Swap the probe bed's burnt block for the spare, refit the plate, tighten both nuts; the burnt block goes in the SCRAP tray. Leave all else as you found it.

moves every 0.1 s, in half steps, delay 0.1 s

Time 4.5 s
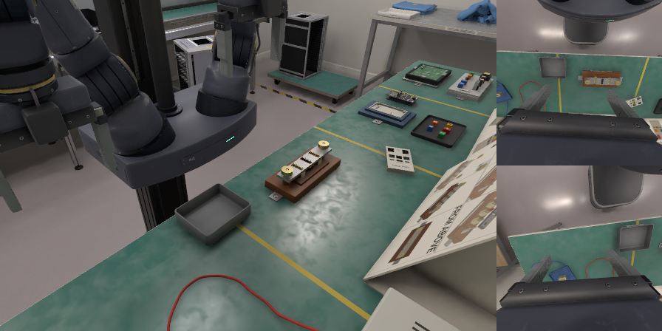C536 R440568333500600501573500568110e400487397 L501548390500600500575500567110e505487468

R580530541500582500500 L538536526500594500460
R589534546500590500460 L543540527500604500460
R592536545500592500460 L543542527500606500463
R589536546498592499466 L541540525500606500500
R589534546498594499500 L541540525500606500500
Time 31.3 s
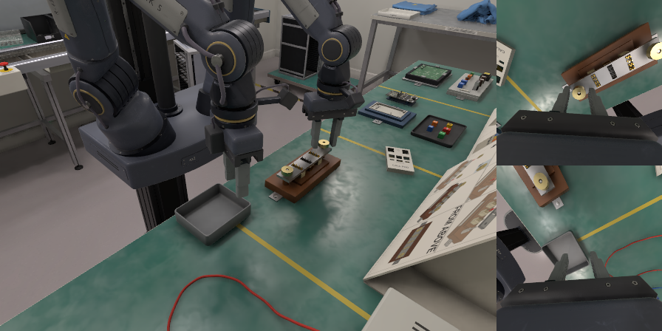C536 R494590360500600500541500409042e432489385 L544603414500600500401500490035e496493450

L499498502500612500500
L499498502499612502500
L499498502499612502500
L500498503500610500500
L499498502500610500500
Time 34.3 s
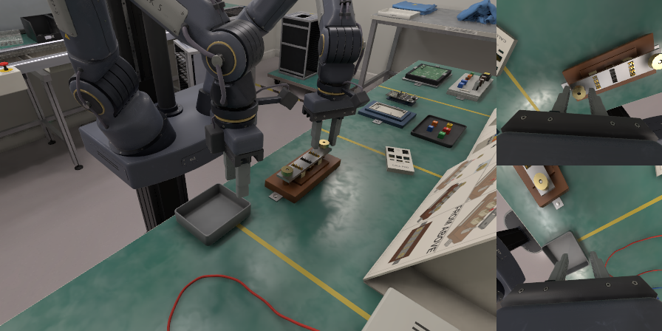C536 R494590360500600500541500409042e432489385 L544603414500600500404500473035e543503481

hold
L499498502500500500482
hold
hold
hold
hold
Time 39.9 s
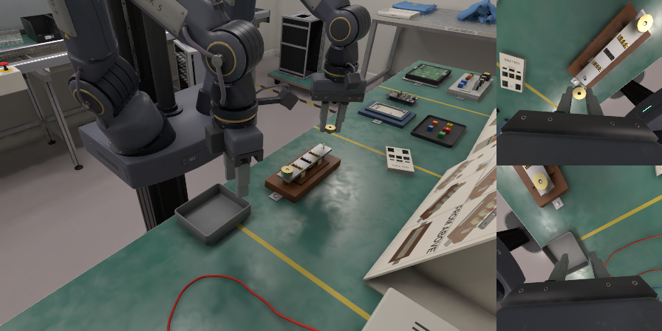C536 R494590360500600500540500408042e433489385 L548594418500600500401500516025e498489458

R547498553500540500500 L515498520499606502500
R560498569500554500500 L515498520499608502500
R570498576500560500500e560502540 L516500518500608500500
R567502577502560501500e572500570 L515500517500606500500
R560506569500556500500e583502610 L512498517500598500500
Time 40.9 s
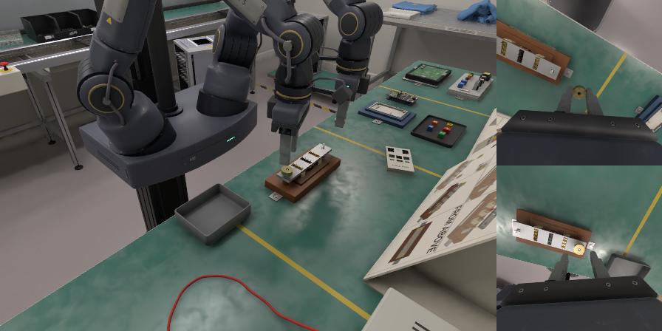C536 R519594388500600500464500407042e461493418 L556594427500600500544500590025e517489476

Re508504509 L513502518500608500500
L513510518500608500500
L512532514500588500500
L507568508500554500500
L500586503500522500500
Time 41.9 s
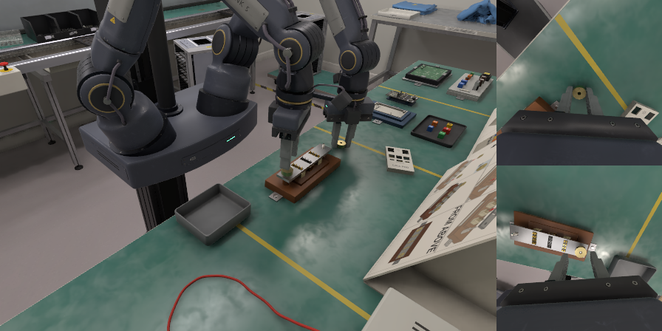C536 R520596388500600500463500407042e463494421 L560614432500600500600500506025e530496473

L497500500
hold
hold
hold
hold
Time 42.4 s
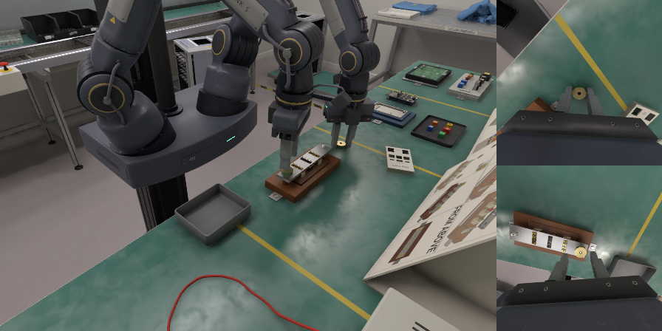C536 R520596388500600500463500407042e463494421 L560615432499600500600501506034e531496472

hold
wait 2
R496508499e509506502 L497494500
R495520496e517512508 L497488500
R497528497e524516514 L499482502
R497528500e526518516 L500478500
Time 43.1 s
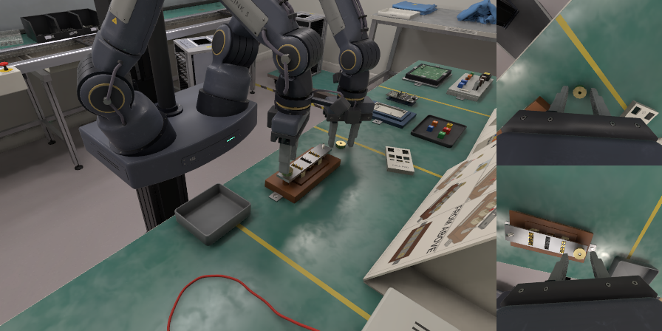C536 R519599387500600500463500407042e465495422 L560613432499600500600501506042e530496473

R499522502e522516515 L498474499
R497514500e514512511 L497474500
Re508508506 L497482500
hold
hold
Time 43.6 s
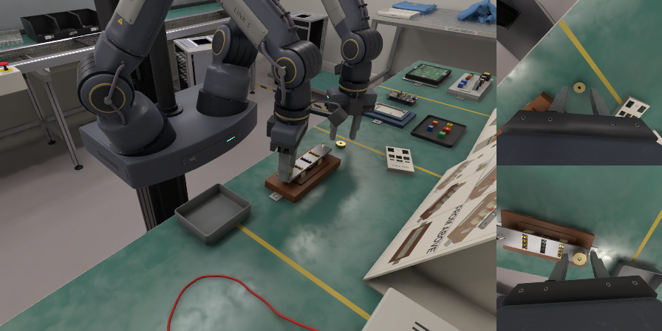C536 R519604388500600500463500407042e469498425 L560608432499600500600501506042e528494476

R499498502500500500475
hold
hold
hold
hold
hold
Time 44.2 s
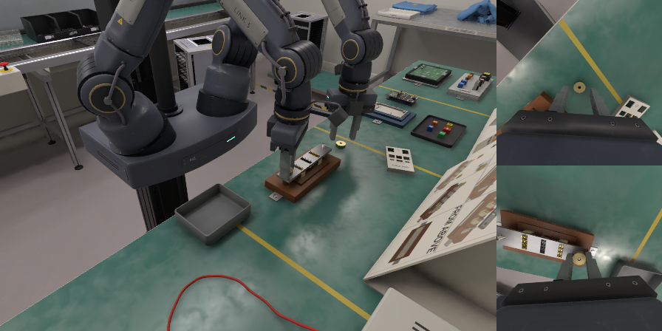C536 R519604387500600500463500407023e469498425 L560608432499600500600501506042e528494476

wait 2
R499500502501468498500e505502504 L499478502498504499500
R499500502501434498500 L500458503498512499508
R499500502500410500500 L503450505500540500500
R499500502500396500500 L507452508500570500500
R499500502501388498500 L508460512500584500500
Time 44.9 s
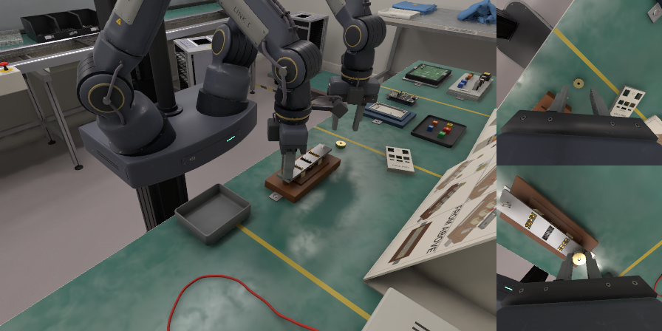C536 R519604387500600500512500401023e468497423 L561600432500600500599500485042e526492481

R500500503501386498500 L510472513500582500500
R499498504501386498500 L508482509500566500500
R499498504501388498500 L503488505500544500500
R499498504503386500500 L500492503500522500500
R499498504500384500500 L497496503
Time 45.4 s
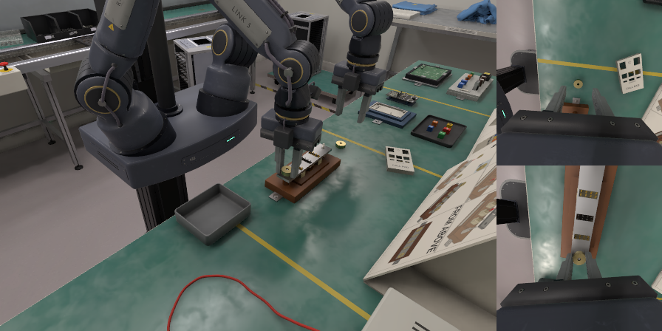C536 R519604387500600500592500461023e464494411 L563594435499600500574500433050e527491488

R499498504500388500500
R497498503501388498500
R497498503503388500500
R497498503502386501500
R497498503500386500500
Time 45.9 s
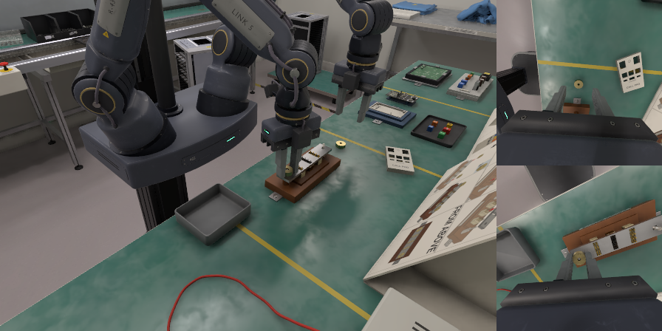C536 R520604387500600500580500559023e461494399 L563594435499600500574500433050e527491488

R497498503500388500500
R497498503500388500500
R497498503500390500500
R497498503500388500500
R497498503500386500500
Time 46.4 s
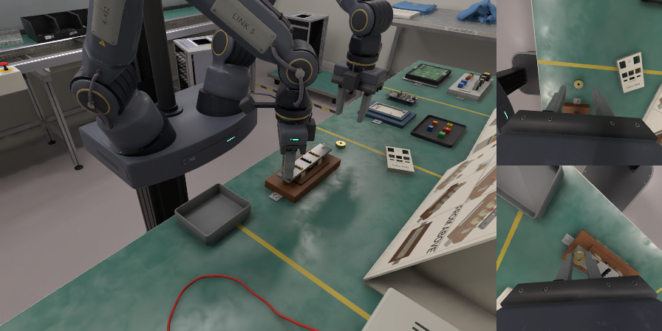C536 R520604387500600500490500599023e458496389 L563594435499600500574500433050e527491488

R497498503500388500500
R496498502500390500500
R497498500500386500500
R497498500500386500500
R497498500500388500500
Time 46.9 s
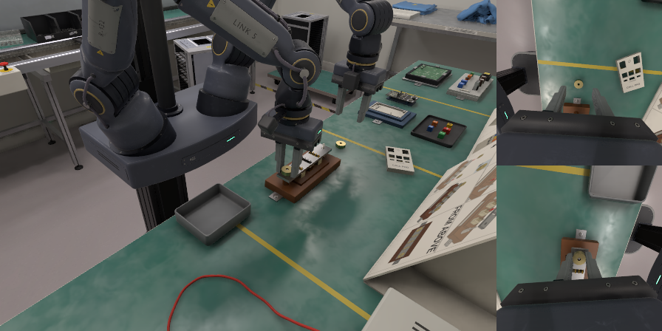C536 R519604388500600500409500541023e456499380 L563594435499600500574500433050e527491488

R499498502500390500500
R499498502500390500500
R499498502501388498500
R499498502501388498500
R499498502500386500500
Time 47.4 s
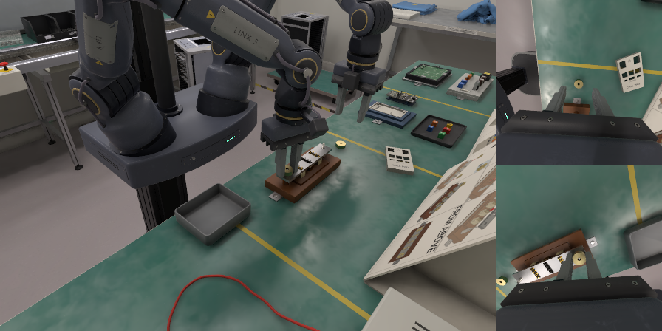C536 R519604388500600500418500442023e454504371 L563594435499600500574500433050e527491488

R499498502500390500500
R499498502501390498512
R499498502501402498500
R499498502500418500500
R499498502500454500500
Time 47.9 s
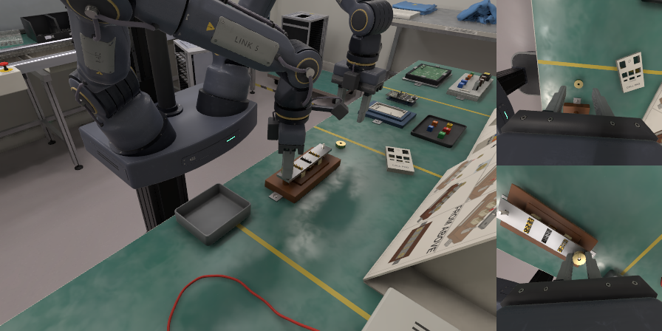C536 R519603388500600500500500400027e453510364 L563594435499600500574500433050e527491488

R497500500500484500500
hold
hold
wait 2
R499498502500532500500
R499498502500566500500
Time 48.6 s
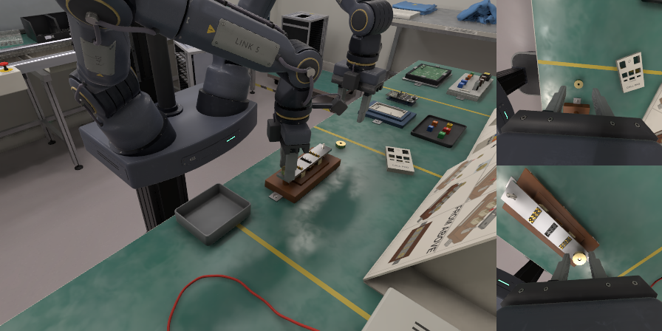C536 R519604388500600500514500401035e453511362 L563594435499600500574500433050e527491488

R499498502500592500500
R499498502500604500500
R500498500500608500500
R500498500500610500500
R497500500500614500500
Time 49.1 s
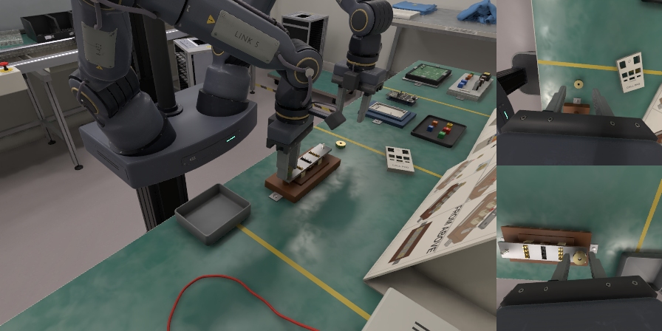C536 R520603388500600500437500422035e454506368 L563594435499600500574500433050e527491488

R497498500500612500500
R497498500500610500500
R499498502500612500500
R499498502500612500500
R499498502500612500500
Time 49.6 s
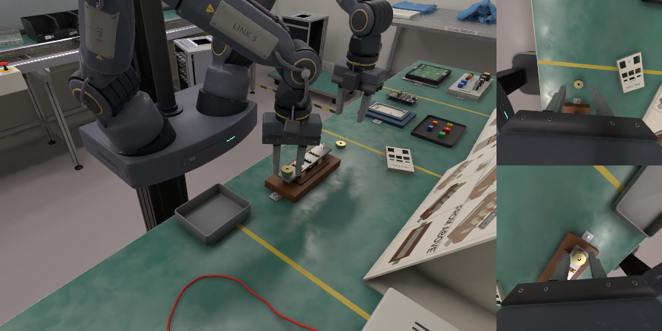C536 R519603387500600501400500505035e455501376 L563594435499600500574500433050e527491488

R497500500500612500500
R497500500500612500500
R497498500502614501500
R499498502502612501500
R499500502500610500500
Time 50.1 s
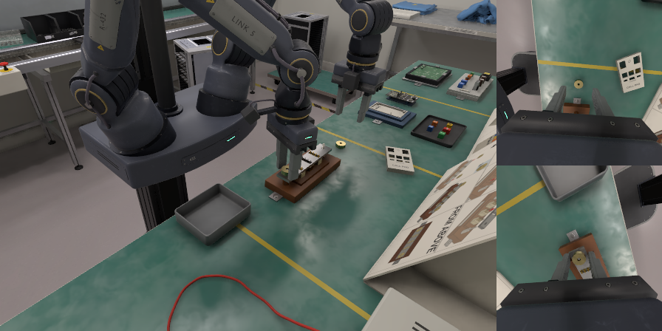C536 R519603388500600501463499593035e457497385 L563594435499600500574500433050e527491488

R499500502500612500500
R497498500500614500500
R497498500500612500500
R497500500502610501500
R497500500502610501500
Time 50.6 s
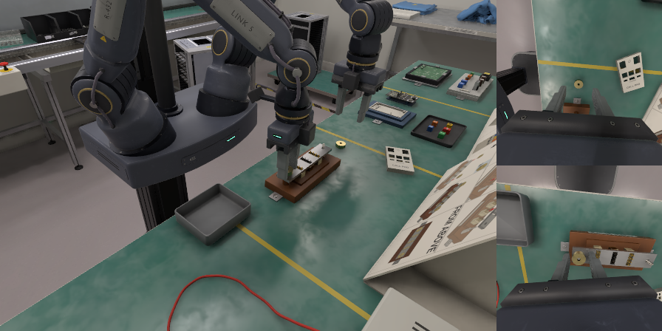C536 R520603388500600500562500579035e459495394 L563594435499600500574500433050e527491488

R497498500500610500500e514498547
R499498502500610500500
R499498502500610500500
R497498500500612500500
R497500500500614500500
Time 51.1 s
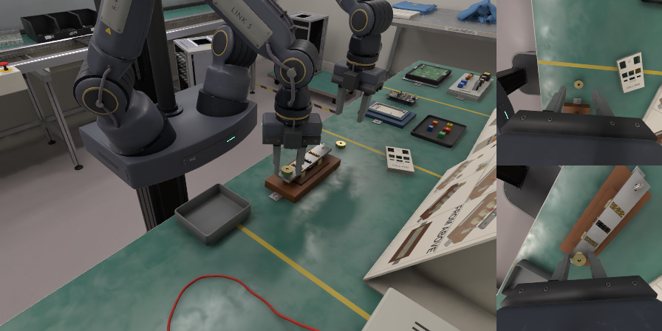C536 R520603388500600501600500498035e462494406 L563594435499600500574500433050e527491488

R497500500500612500500
R497498500500612500500
R497500500502612501500
R497500500502612501500
R499498502500608500500
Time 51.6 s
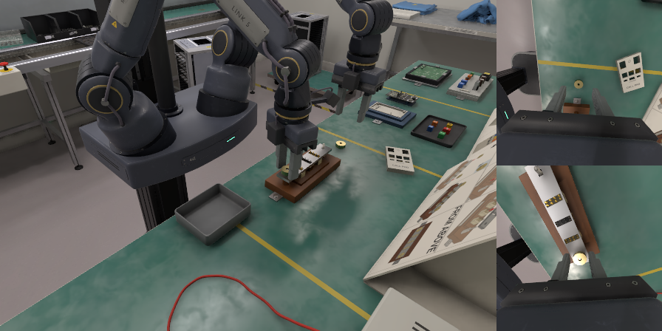C536 R519603388500600501539501408035e466496418 L563594435499600500574500433050e527491488

R499498502499596502500
R497500500499580502500e520518542
R498500499500548500500
hold
R497498500500502500500
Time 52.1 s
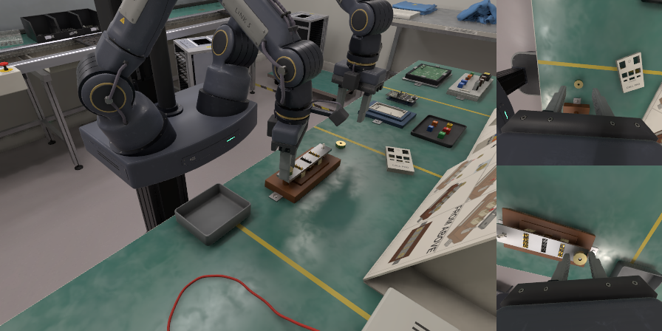C536 R520603388500600500465500406035e470499428 L563594435499600500574500433050e527491488

R497498500500500500482
hold
hold
hold
R499500502500494500500
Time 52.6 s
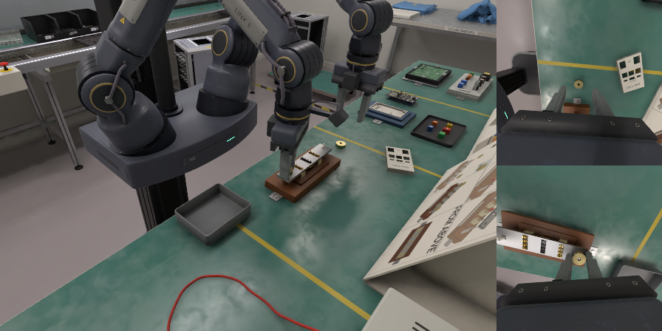C536 R519603387500600501462500407025e470499428 L563594435499600500574500433050e527491488

R499500502500466500500
R499500502498436499500
R499500502500412497500
R499498502501394498500
R497498503501386498500
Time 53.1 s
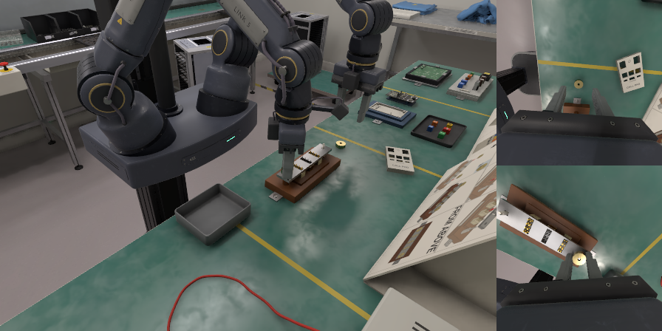C536 R519603387500600500493500400025e469497424 L563594435499600500574500433050e527491488

R497498503501386498500
R497498503500386500500
R497498503500386500500
R497498503501386498500
R497498503503388500500
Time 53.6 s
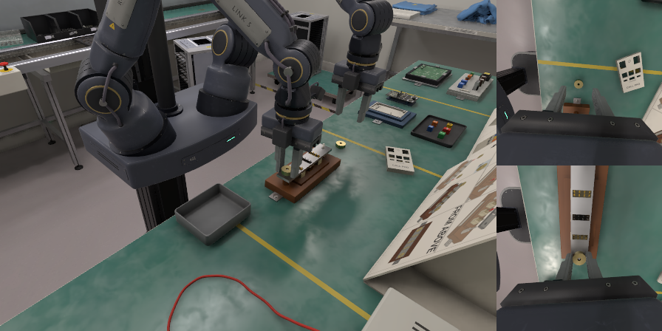C536 R519603387500600500587500451025e464494411 L563594435499600500574500433050e527491488

R497498503500386500500
R497498503500386500500
R497498503502388501500
R497498503502386501500
R497498503500390500500
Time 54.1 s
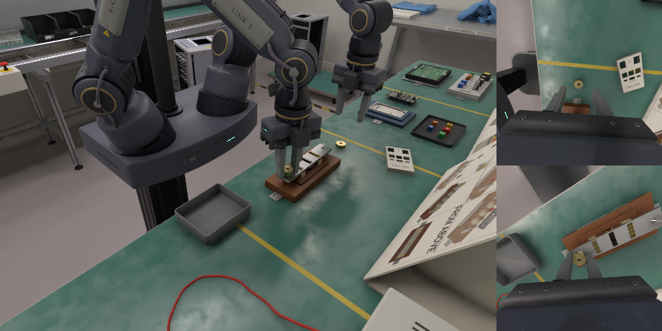C536 R519603387500600500591500542025e460494400 L563594435499600500574500433050e527491488

R497498503500390500500
R497498503500388500500
R497498503500390500500
R497498503500390500500
R497498503500388500500
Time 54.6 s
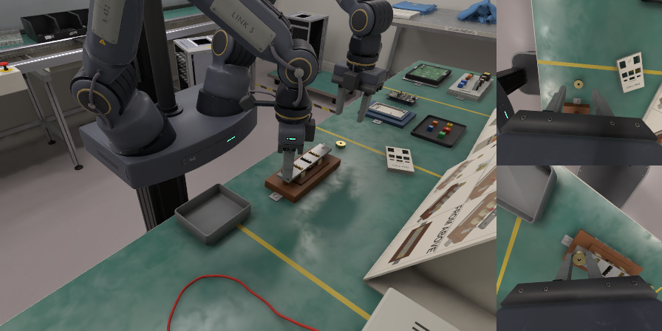C536 R520603387500600500500500600025e458496389 L563594435499600500574500433050e527491488

R497498503500386500500
R497498503500386500500
R499498502500390500500
R499498502500390500500
R499498502500390500500
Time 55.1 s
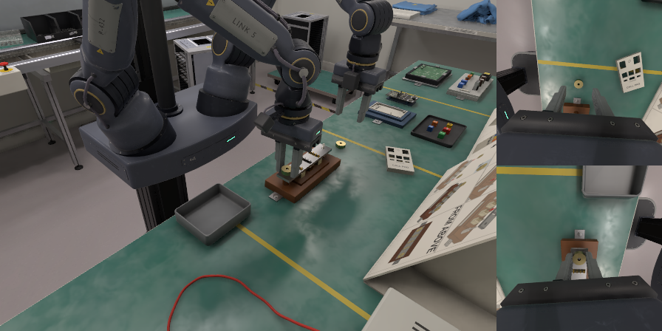C536 R519603387500600500414500550025e456499380 L563594435499600500574500433050e527491488

R499498502500388500500
R499498502500388500500e496514473
R499498502500386500500
R499498502500388500500
R499498502500388500500
